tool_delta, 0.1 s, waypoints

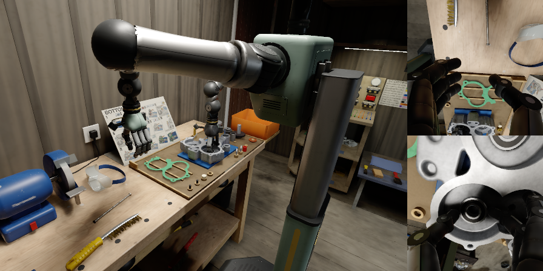R 60 549 1077, 1 100 0, 21 0 98, 43, tips 0 -34 145, 23 78 146, 0 27 147, -23 78 145. L -237 400 761, 1 100 0, -79 1 61, 42, tips 0 31 144, 23 -30 146, 0 -29 146, -23 -29 146. Base. Camera 632, 2 40 92, 100 -4 0

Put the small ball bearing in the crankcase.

R500500500499501501504t500500500i500506497m500503500r500506497 L499500500501500499501t500501500i500500500m500500500r500500500 B500500500
